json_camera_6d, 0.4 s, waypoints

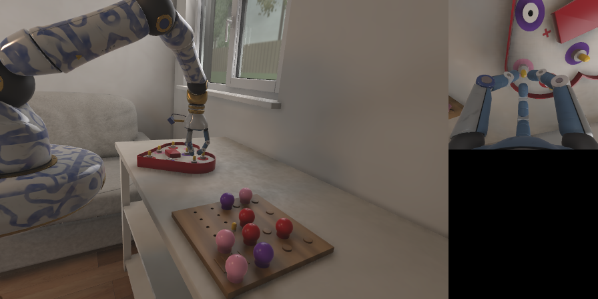R -114 7 940, -8 96 28, 41 -23 88, 18, tips 0 -16 146, 15 9 146, -15 9 146. Camera 352, 8 -96 -27
{"arm": {"position": [-0.114, 0.007, 0.940], "rotation": [-0.908, -0.187, 0.374, 0.410, -0.227, 0.883], "gripper": 0.018, "thumb": [0.000, -0.016, 0.146], "index": [0.015, 0.009, 0.146], "middle": [-0.015, 0.009, 0.146]}}

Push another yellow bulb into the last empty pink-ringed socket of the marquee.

{"arm": {"position": [-0.113, 0.005, 0.940], "rotation": [-0.910, -0.186, 0.369, 0.406, -0.226, 0.886], "gripper": 0.021, "thumb": [0.000, -0.018, 0.146], "index": [0.016, 0.009, 0.146], "middle": [-0.016, 0.009, 0.147]}}
